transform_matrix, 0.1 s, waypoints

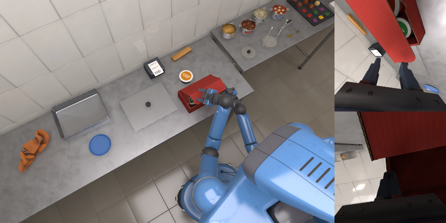R 607 -305 139, 100 -5 -8, 6 100 2, 2. L 574 -107 232, 71 18 -69, -58 69 -43, 47. Base. Camera 110 363 1496, 34 -18 -92, -51 -86 -2
right matrix: -0.075 0.057 0.996 0.607 0.027 0.998 -0.055 -0.305 -0.997 0.023 -0.076 0.139; gripper: 0.002
left matrix: -0.399 -0.585 0.706 0.574 -0.702 0.691 0.175 -0.107 -0.590 -0.425 -0.686 0.232; gripper: 0.047
base: 0.000 0.000 0.000

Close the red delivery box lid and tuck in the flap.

right matrix: -0.081 0.063 0.995 0.608 0.028 0.998 -0.061 -0.306 -0.996 0.023 -0.082 0.138; gripper: 0.004
left matrix: -0.422 -0.715 0.557 0.589 -0.851 0.524 0.029 -0.154 -0.313 -0.462 -0.830 0.238; gripper: 0.050
base: 0.000 -0.001 0.000
